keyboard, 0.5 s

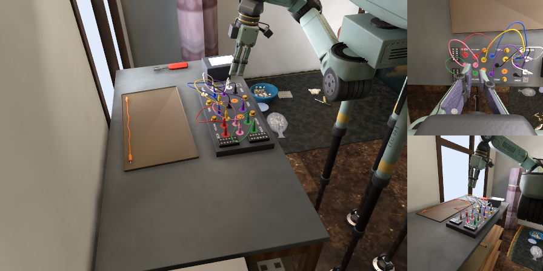R 80 478 927, -22 97 -5, -17 1 99, 15. Base. Camera 728, -3 63 78, 100 5 0

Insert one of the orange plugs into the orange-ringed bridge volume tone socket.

B 18 0 0.0
